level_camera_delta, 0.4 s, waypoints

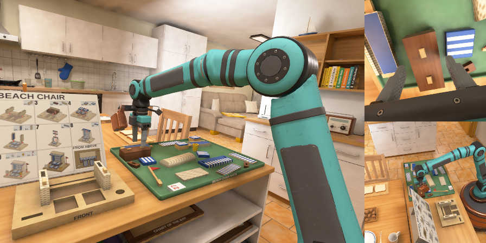R -168 259 827, 0 100 0, 64 0 -77, 68. Base. Camera 1136, 2 18 98, 100 -9 0

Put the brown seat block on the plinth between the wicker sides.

R501540501 B500500500
